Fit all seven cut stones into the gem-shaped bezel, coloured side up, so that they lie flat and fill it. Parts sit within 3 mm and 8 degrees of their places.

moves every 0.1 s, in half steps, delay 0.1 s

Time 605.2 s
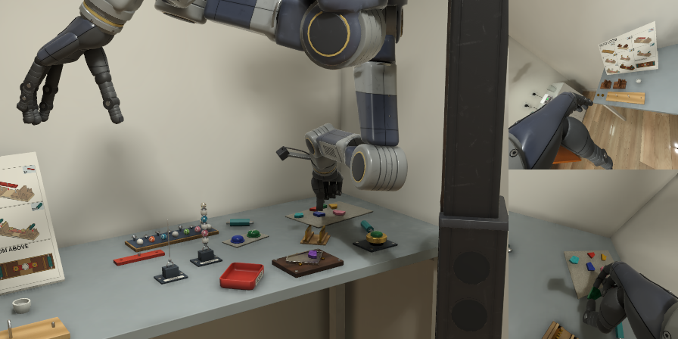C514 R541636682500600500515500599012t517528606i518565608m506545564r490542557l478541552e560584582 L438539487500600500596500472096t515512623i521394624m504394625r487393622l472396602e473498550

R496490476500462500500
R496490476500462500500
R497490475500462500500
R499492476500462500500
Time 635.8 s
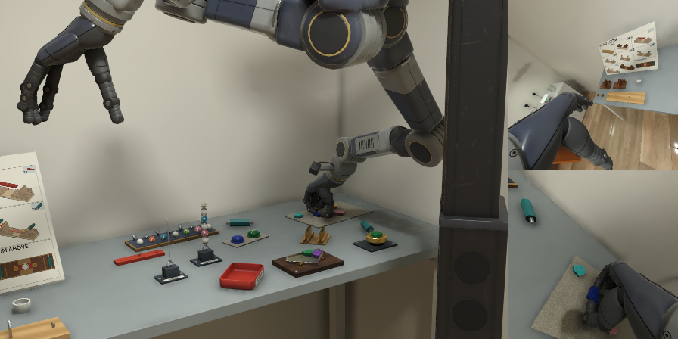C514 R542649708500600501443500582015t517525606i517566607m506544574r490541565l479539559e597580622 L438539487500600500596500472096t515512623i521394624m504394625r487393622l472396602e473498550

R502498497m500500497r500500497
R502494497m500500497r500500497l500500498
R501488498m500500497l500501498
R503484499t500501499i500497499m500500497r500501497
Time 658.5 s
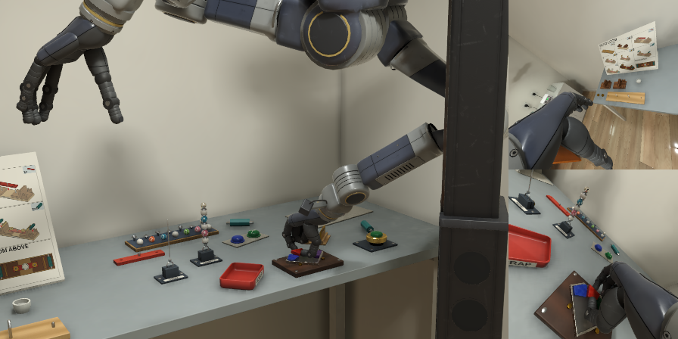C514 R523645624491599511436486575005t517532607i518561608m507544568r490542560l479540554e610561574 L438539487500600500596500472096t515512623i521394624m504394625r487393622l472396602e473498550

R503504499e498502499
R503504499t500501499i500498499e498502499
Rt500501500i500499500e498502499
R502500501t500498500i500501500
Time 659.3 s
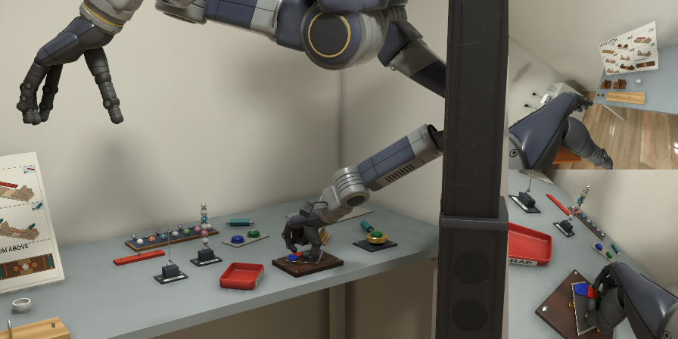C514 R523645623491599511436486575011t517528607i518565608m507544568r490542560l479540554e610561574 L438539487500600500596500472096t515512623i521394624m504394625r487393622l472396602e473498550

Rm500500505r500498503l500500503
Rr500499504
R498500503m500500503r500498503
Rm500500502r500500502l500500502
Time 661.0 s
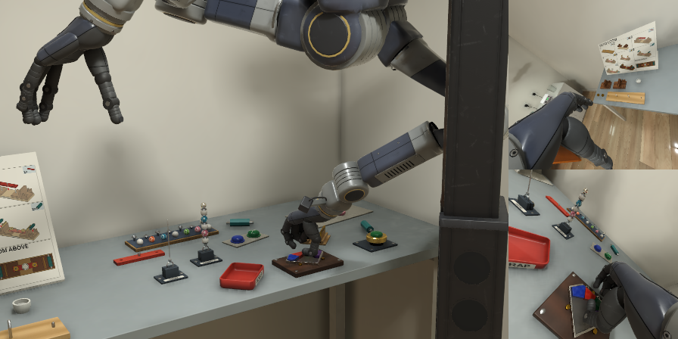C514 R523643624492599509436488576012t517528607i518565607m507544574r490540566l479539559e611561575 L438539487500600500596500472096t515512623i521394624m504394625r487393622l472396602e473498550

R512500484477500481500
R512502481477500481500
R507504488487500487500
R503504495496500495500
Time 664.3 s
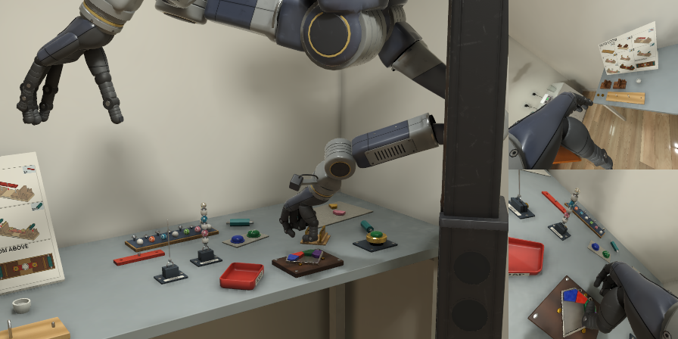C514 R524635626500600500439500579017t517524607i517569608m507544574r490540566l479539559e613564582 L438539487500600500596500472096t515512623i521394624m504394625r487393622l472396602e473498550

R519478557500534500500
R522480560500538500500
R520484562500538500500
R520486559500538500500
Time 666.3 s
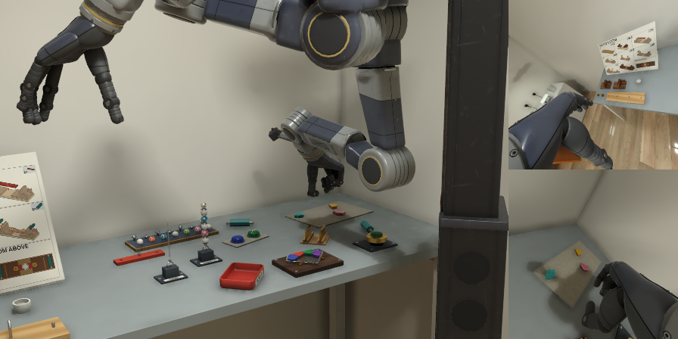C514 R543628687500600500570500571017t517524607i517569608m507544574r490540566l479539559e567589603 L438539487500600500596500472096t515512623i521394624m504394625r487393622l472396602e473498550

R519508554500538500500
R519510557500538500500
R521512558501538498500
R521512558501538498500
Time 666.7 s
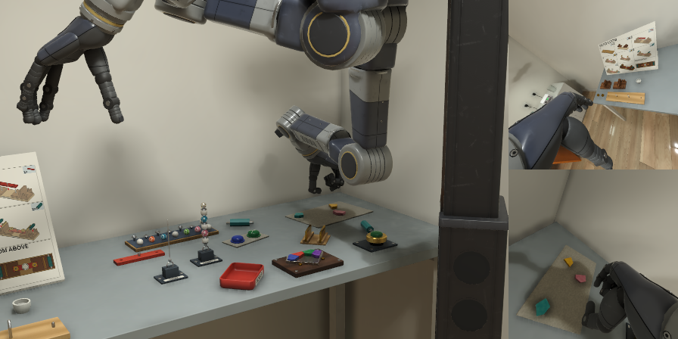C514 R547630700500600500588500548017t517524607i517569608m507544574r490540566l479539559e558589617 L438539488500600500596500472096t515512623i521394624m504394625r487393622l472396602e473498550

R520516559502538501500
R520518559502538501500
R519520557500534500500
R516520550500528500500
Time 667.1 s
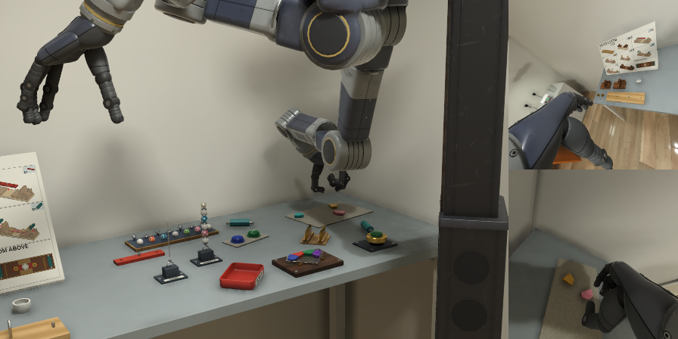C514 R551634713500600500598500520017t517524607i517569608m507544574r490540566l479539559e550585633 L438539488500600500596500472096t515512623i521394624m504394625r487393622l472396602e473498550

R515520540500522500500
R513520532500514500500
R509520520
R505518510
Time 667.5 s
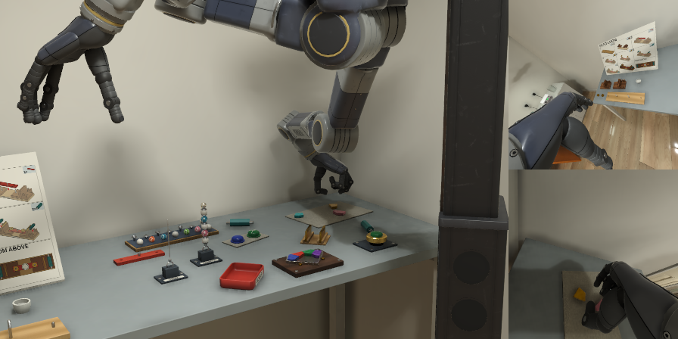C514 R554639723500600499600500503017t517524607i517569608m507544574r490540566l479539559e546578646 L438539488500600500596500472096t515512623i521394624m504394625r487393622l472396602e473498550

R503512502
R501506498
R501504498
hold
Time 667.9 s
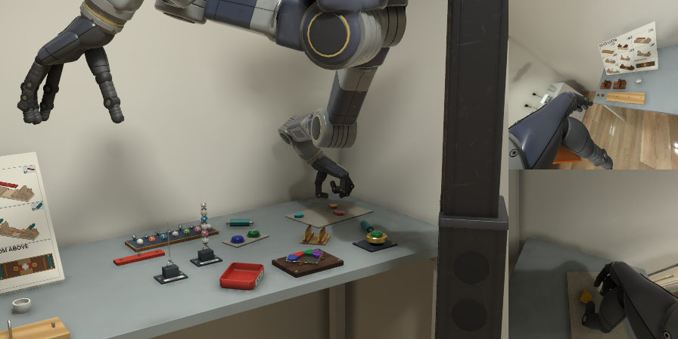C514 R555642724500600499600500502017t517524607i517569608m507544574r490540566l479539559e546576649 L438539488500600500596500472096t515512623i521394624m504394625r487393622l472396602e473498550

hold
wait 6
R500498496
hold
hold
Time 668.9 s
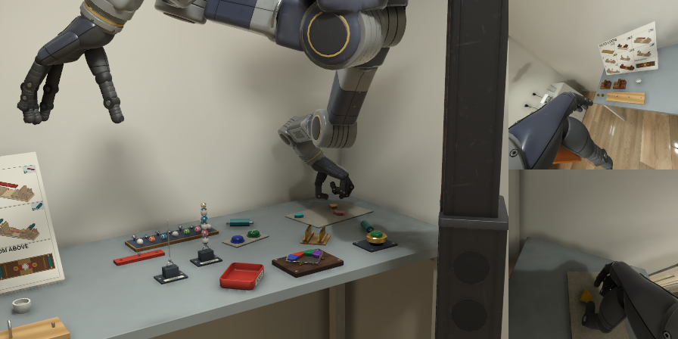C514 R554642724500600500600500503017t517524607i517569608m507544574r490540566l479539559e546576649 L438539488500600500596500472096t515512623i521394624m504394625r487393622l472396602e473498550

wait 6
R501504498
R499510497502502501500
R499520497
R501526498
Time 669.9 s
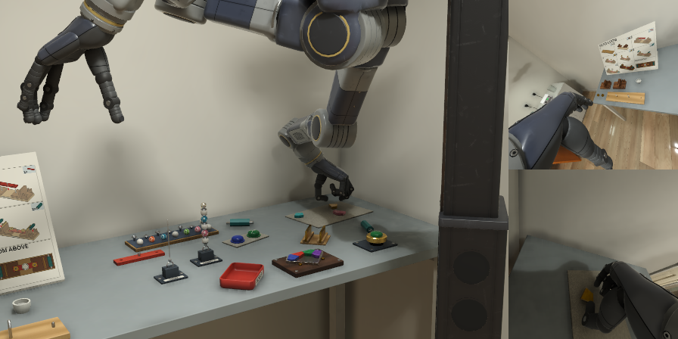C514 R554644724500600500600500502017t517524607i517569608m507544574r490540566l479539559e546576649 L438539488500600500596500472096t515512623i521394624m504394625r487393622l472396602e473498550

R504522498
R502516497
R501510498
R501504498
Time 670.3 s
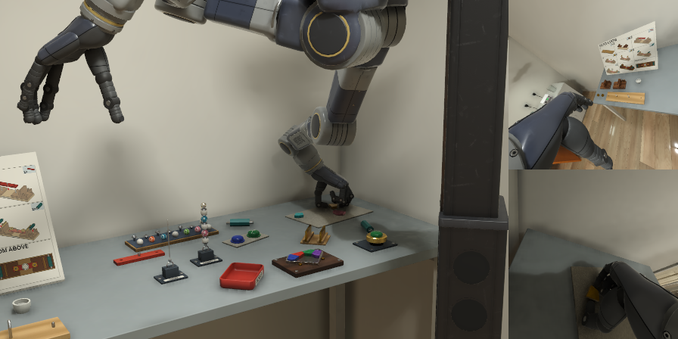C514 R554649724500600500600500502017t517524607i517569608m507544574r490540566l479539559e546575650 L438539488500600500596500472096t515512623i521394624m504394625r487393622l472396602e473498550

hold
R501502498500500500500
Rt500505500i500496501
hold
Ri500495501
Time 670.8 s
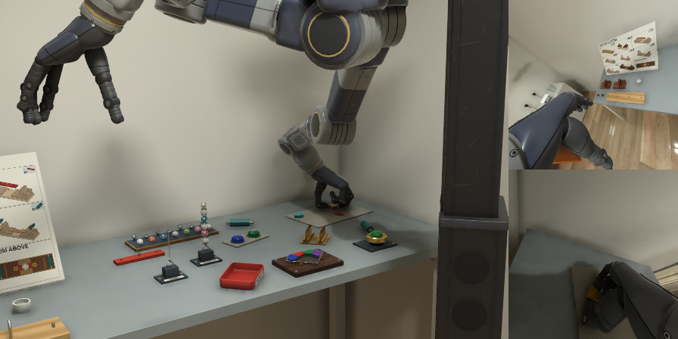C514 R554649724500600501600500502016t517525607i517568607m507544574r490540566l479539559e546575651 L438539488500600500596500472096t515512623i521394624m504394625r487393622l472396602e473498550

Rt501503500i501495500
Ri501495500
Rt500502500i500495500
Rt500499499i500499499
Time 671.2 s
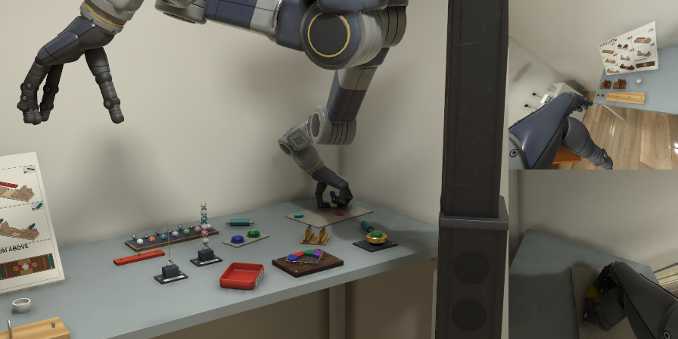C514 R554649724500600501600500502009t517529607i518563608m507544574r490540566l479539559e546575651 L438539488500600500596500472096t515512623i521394624m504394625r487393622l472396602e473498550

Rt500501498i500498498m500500497r500500497l500501498
Rl501500497
R502496497t501504499i501496500m500500497r500500497l501500497
R502490497m500500497r500500497l501500498
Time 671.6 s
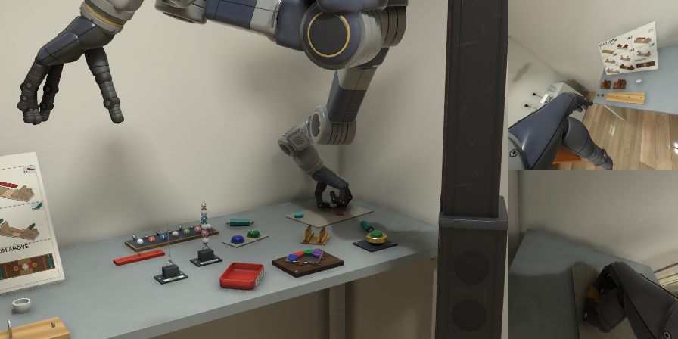C514 R554649724500600500600500502009t517529605i518562606m507544572r490540564l479539557e546575651 L438539488500600500596500472096t515512623i521394624m504394625r487393622l472396602e473498550

R501486498t500501500i500497500m500500497r500500497l500500498
R499484497i500498499m500500497r500501498l500501498
R499488497
R502492497l500501500
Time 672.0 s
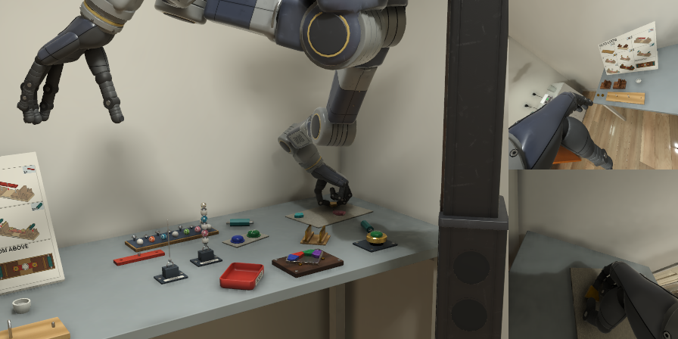C514 R554647724500600500600500502008t518530606i518562608m507544568r490540561l479539555e546576650 L438539488500600500596500472096t515512623i521394624m504394625r487393622l472396602e473498550

hold
hold
hold
R501490498
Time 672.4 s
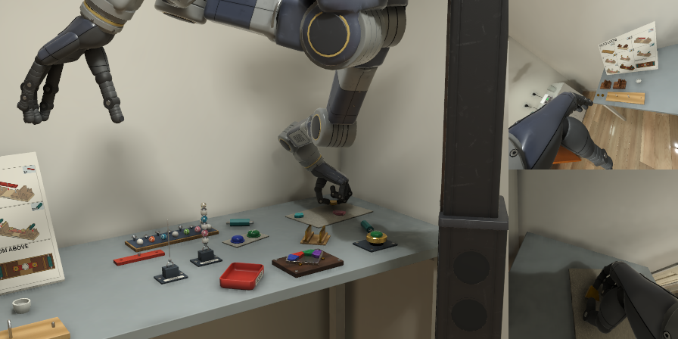C514 R554646724500600500600500502008t518530606i518562608m507544567r490541560l479540555e546576649 L438539488500600500596500472096t515512623i521394624m504394625r487393622l472396602e473498550

R500478496
R498466487500496500500
R494458475500492500500
R490456456500488500500
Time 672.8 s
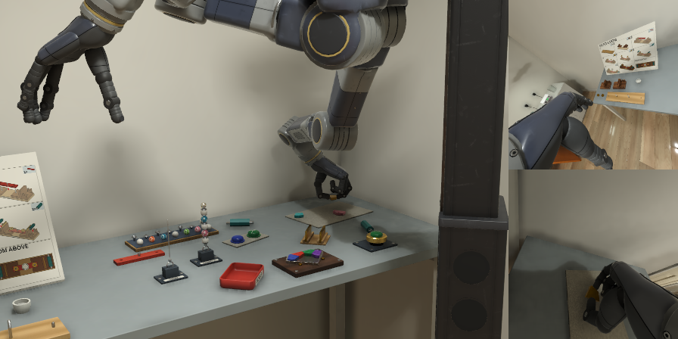C514 R554641723500600500600500504008t518530606i518562608m507544567r490541560l479540555e546577647 L438539488500600500596500472096t515512623i521394624m504394625r487393622l472396602e473498550

R485454437500482500500
R482456418500476500500
R480462407500472500500i500497498m500500501
R476470403500472500500i501496498m499500500
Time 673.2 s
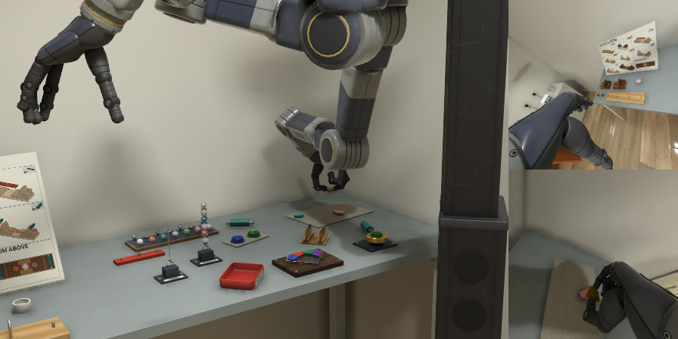C514 R550632708500600501598500519008t518530606i518562608m507544567r490541560l479540555e550585631 L438539488500600500596500472096t515512623i521394624m504394625r487393622l472396602e473498550

R475476400498470499500t500503499i501495498m500500499r500501499l500500499
R475484400498468499500m500500498r500501498
R477490401500468500500l500501498
R475492400500468500500m500501498r499501498
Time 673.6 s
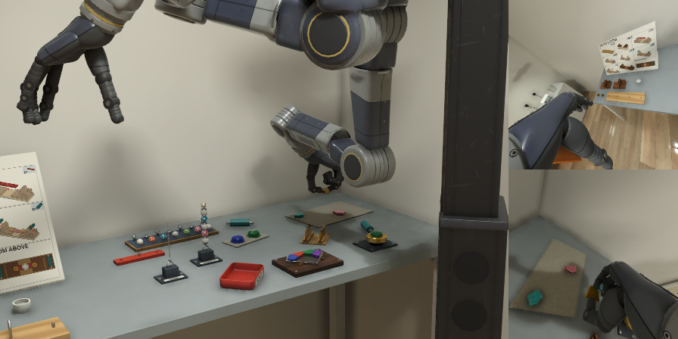C514 R544627686500600501591499541008t518530607i518562608m506544566r490542559l478540554e560590612 L438539488500600500596500472096t515512623i521394624m504394625r487393622l472396602e473498550

R475496400499468502500
R475502400497468501500
R475506400498468499500
R477508401500468500500
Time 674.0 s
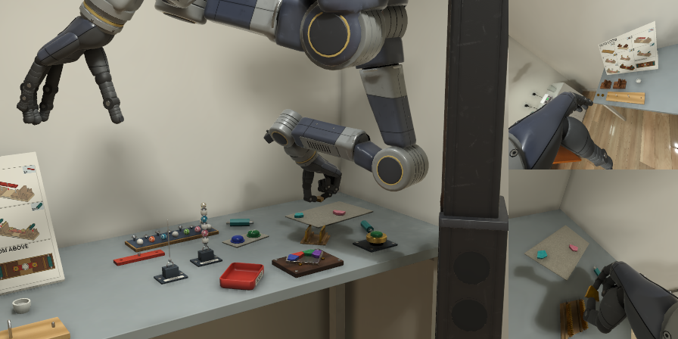C514 R538627664500600500578499562008t518530607i518562608m506545565r490542558l478541552e575588598 L438539487500600500596500472096t515512623i521394624m504394625r487393622l472396602e473498550

R477512401499468502500e557476469
R476516403499468502500t499502499
R476520403500470500500t499501499i500496499m500499501r500500501
R476524403498472499500m500499502r500499501l501499501
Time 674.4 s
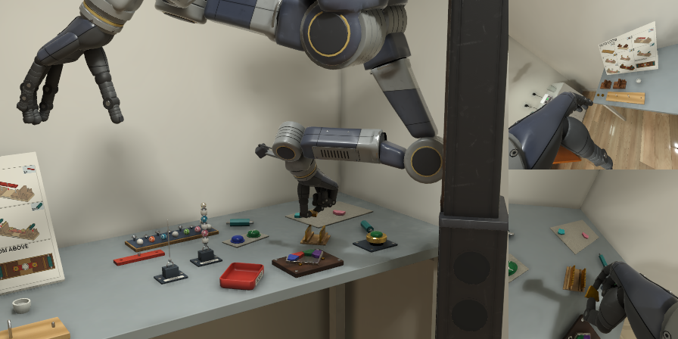C514 R532630642500600501561499580008t518530607i518562608m506545565r490542558l478541552e588583591 L438539487500600500596500472096t515512623i521394624m504394625r487393622l472396602e473498550

R478528406497474501500r500499502l501499502
R480530417499476502500i501496498m500500502
R483530428500480500500
R487528445500488500500
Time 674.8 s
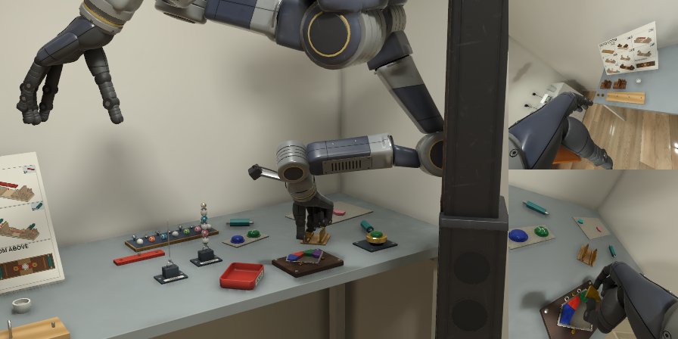C514 R527636623500600501544499590008t517530607i518562608m506544567r490541560l479540554e594581593 L438539487500600500596500472096t515512623i521394624m504394625r487393622l472396602e473498550

R492524460497494501500
R496522476
R497518489
R500512496500500500500
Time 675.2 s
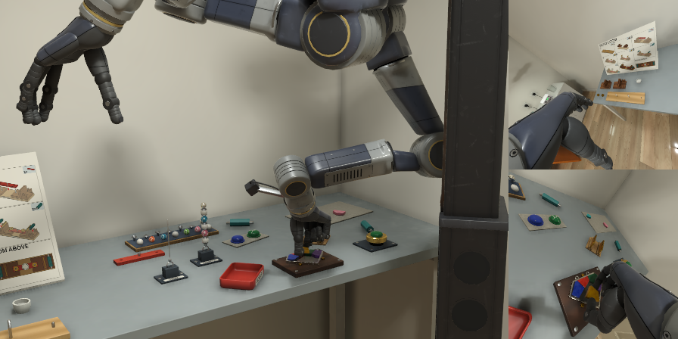C514 R525641615500600500540500592008t517530607i518562608m506544567r490541560l479540554e592582595 L438539487500600500596500472096t515512623i521394624m504394625r487393622l472396602e473498550

R501508498
R502504501
R502502501
hold
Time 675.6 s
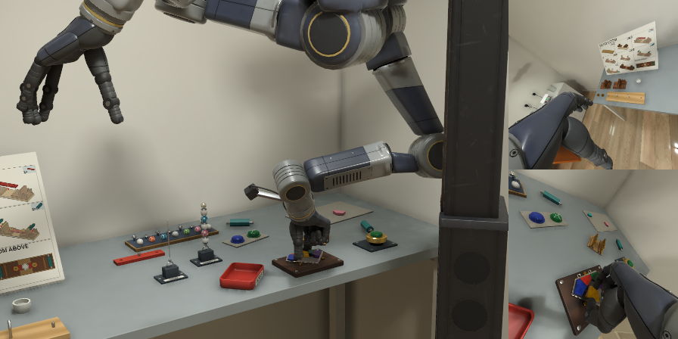C514 R525643615500600500540500592008t517530607i518562608m506544567r490541560l479540554e592582596 L438539487500600500596500472096t515512623i521394624m504394625r487393622l472396602e473498550

hold
hold
hold
hold
R502502501
hold
R502500501
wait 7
R503500502500502500500
R503502502
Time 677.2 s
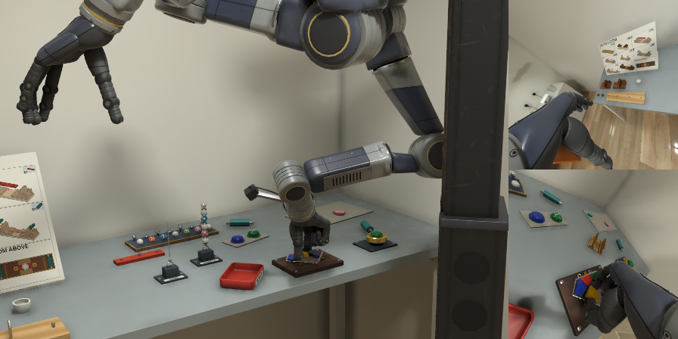C514 R525643615500600500540500592008t517530607i518562608m506544567r490541560l479540554e591582596 L438539487500600500596500472096t515512623i521394624m504394625r487393622l472396602e473498550

R503504502499502502500
R502504501
R502506501
R502506501
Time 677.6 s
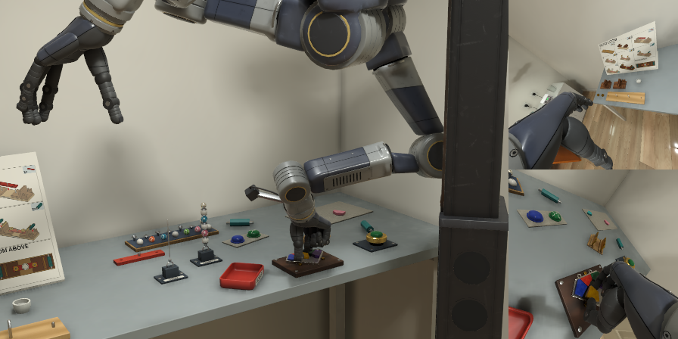C514 R525644615500600500542500591008t517530607i518562608m506544567r490541560l479540554e592582595 L438539487500600500596500472096t515512623i521394624m504394625r487393622l472396602e473498550

R502504501
Rt500501500i500497499
Rt500501500i500499500
Rt500499500i500501500
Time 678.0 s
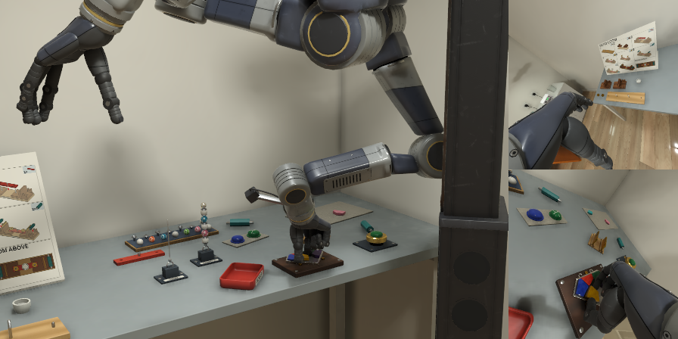C514 R525645615500600500542500591008t517530607i518562608m506544567r490541560l479540554e591582595 L438539487500600500596500472096t515512623i521394624m504394625r487393622l472396602e473498550

Rt500498500i500502500
Rt500496500i500503499
hold
Rt500499500i500503500m500500502r500500502l500500501
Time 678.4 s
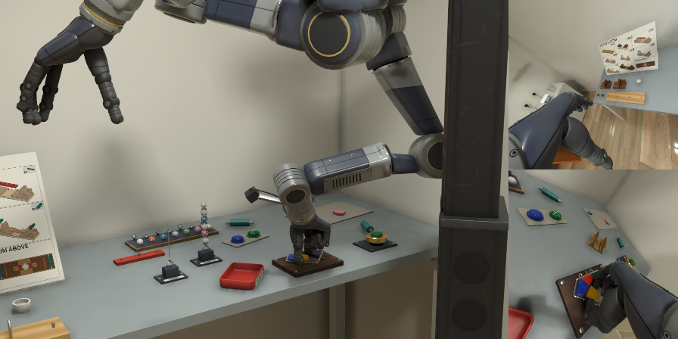C514 R525645615500600500542500591011t517528607i518564608m506544567r490541560l479540554e591582595 L438539487500600500596500472096t515512623i521394624m504394625r487393622l472396602e473498550

Rt500500499m500500504l500499502
Rt500501499m500500505l500499504
Rm500500504r500500502l501499503
Rr500500502
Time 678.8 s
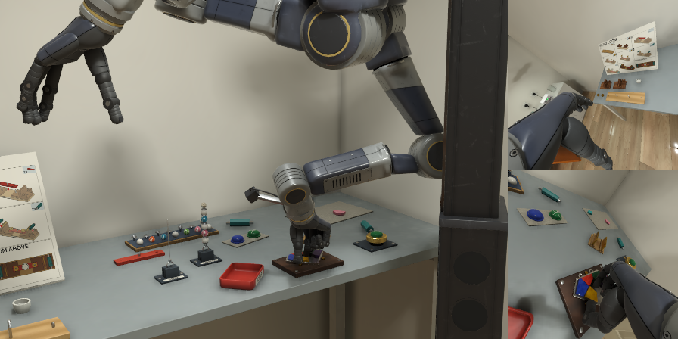C514 R525645615500600500541500591014t517527607i518567608m506544571r490541562l478539556e591582595 L438539487500600500596500472096t515512623i521394624m504394625r487393622l472396602e473498550

Rm500500502r500500502l501500502
Rr500500502
Rl500500501
R503494499r500499501
R503488499r500499501
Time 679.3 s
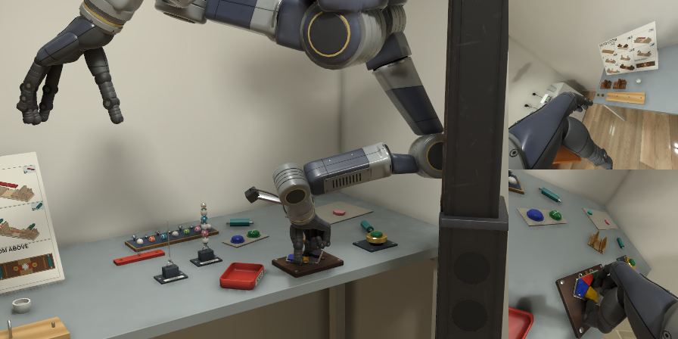C514 R525645615500600500542500591013t517527606i518567608m506544574r490541565l479539560e591582595 L438539487500600500596500472096t515512623i521394624m504394625r487393622l472396602e473498550

R503492495
R505498491
R506504494
R504506498
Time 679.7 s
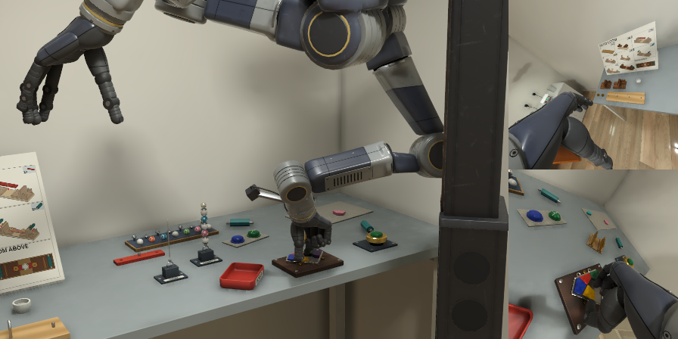C514 R526644614500600500542500591013t517527606i518567608m506544574r490540566l479539560e592582595 L438539487500600500596500472096t515512623i521394624m504394625r487393622l472396602e473498550

R502506501
R502504501
R500502500
R498502496
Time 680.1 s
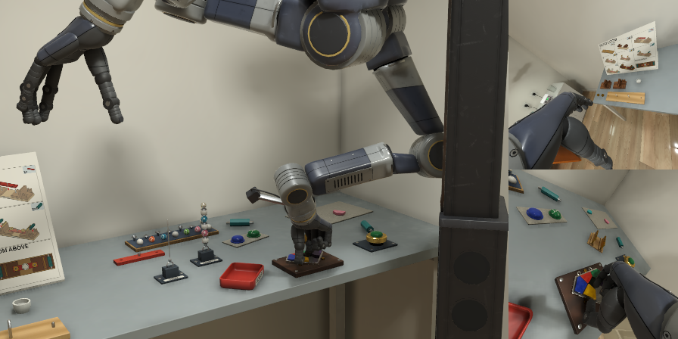C514 R526645614500600500541500591013t517527606i518567608m506544574r490540566l479539560e592582595 L438539487500600500596500472096t515512623i521394624m504394625r487393622l472396602e473498550

R498500496
hold
hold
R503498499
R503494499
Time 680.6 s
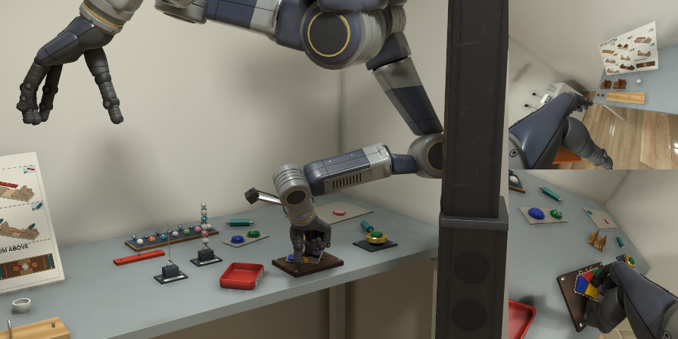C514 R525645613500600500541500591013t517527606i518567608m506544574r490540566l479539560e591582595 L438539487500600500596500472096t515512623i521394624m504394625r487393622l472396602e473498550

R502488501
R500484504
R496484507
R496486507
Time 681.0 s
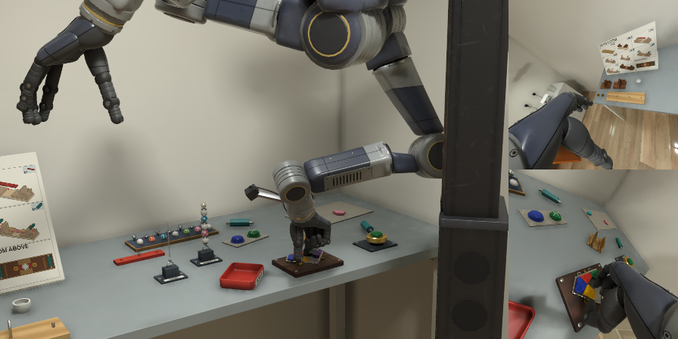C514 R525643614500600500542500591013t517527606i518567608m506544574r490540566l479539560e591582595 L438539487500600500596500472096t515512623i521394624m504394625r487393622l472396602e473498550

R497490505
R500494504
hold
hold
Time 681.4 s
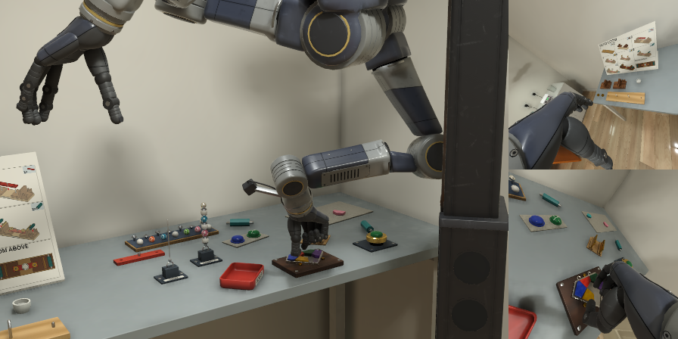C514 R524641615500600500542500591013t517527606i518567608m506544574r490540566l479539560e591583596 L438539487500600500596500472096t515512623i521394624m504394625r487393622l472396602e473498550

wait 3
R500498500
hold
hold
R503500499
hold
R507502493
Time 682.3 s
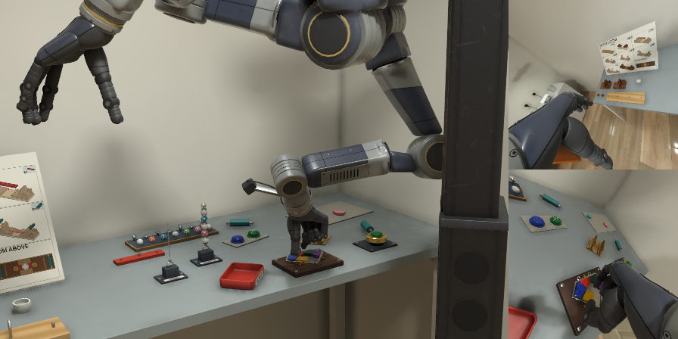C514 R524640615500600500542500591013t517527606i518567608m506544574r490540566l479539560e591583596 L438539487500600500596500472096t515512623i521394624m504394625r487393622l472396602e473498550

R513504487
R515508483
R516510482
R515510483
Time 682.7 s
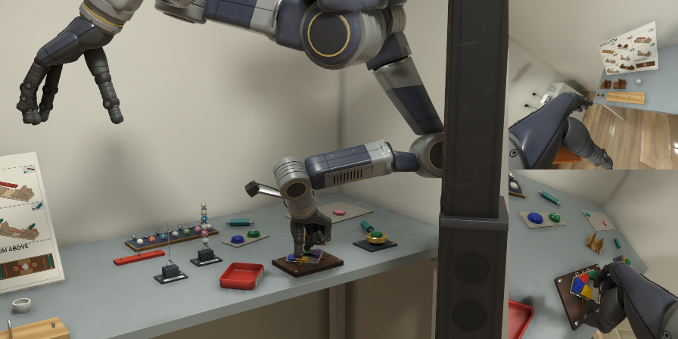C514 R526641612500600500542500591013t517527606i518567608m506544574r490540566l479539560e592582595 L438539487500600500596500472096t515512623i521394624m504394625r487393622l472396602e473498550

R512510484
R509512489
R505512496
R502510501
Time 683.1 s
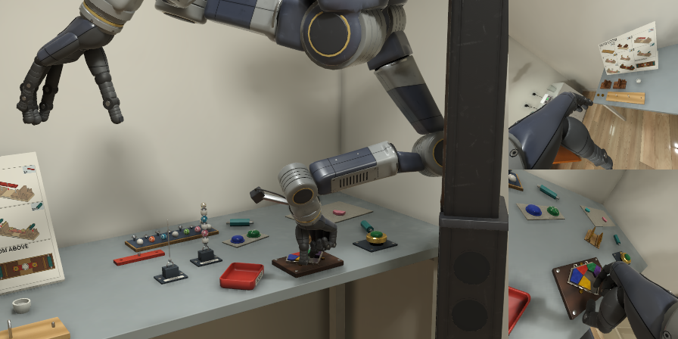C514 R528644609500600500541500591013t517527606i518567608m506544574r490540566l479539560e594581595 L438539487500600500596500472096t515512623i521394624m504394625r487393622l472396602e473498550

R501508503
R499504502
R496500502
R494500501
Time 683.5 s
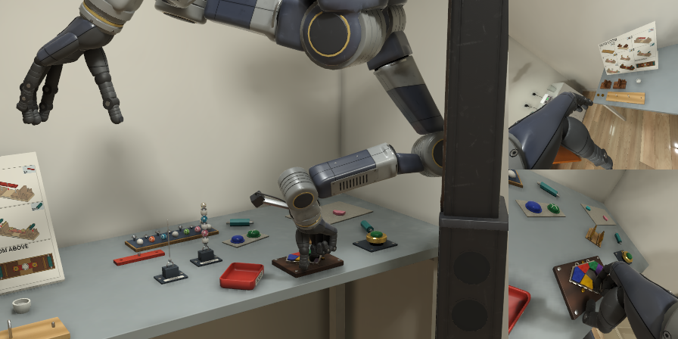C514 R528646609500600500541500591013t517527606i518567608m506544574r490540566l479539560e593582595 L438539487500600500596500472096t515512623i521394624m504394625r487393622l472396602e473498550

hold
hold
R502498501i499500500
R503490499
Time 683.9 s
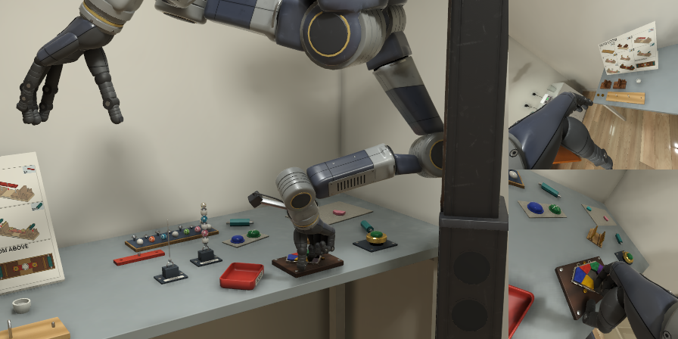C514 R527646609500600500542500591013t517527606i518567608m506544574r490540566l479539560e592582595 L438539487500600500596500472096t515512623i521394624m504394625r487393622l472396602e473498550

R502482501
R494480513
R487482525
R487486525
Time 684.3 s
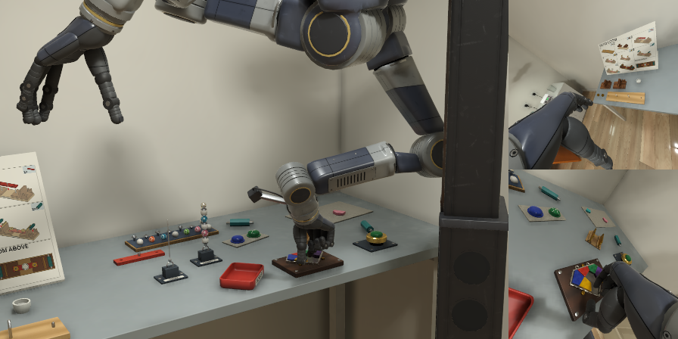C514 R526643611500600500541500591013t517527606i517567608m506544574r490540566l479539560e592582595 L438539487500600500596500472096t515512623i521394624m504394625r487393622l472396602e473498550

R488490519
R494494510
R499498506
hold
